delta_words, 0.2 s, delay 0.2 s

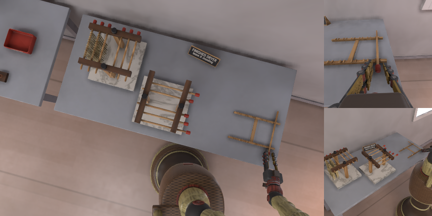R 666 1378 -187, 21 62 76, 96 0 -26, 34. Base. Camera 1412, 0 100 7, 100 0 0

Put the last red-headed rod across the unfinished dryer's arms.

R down 3 tipaway 0 close 25 B500500500
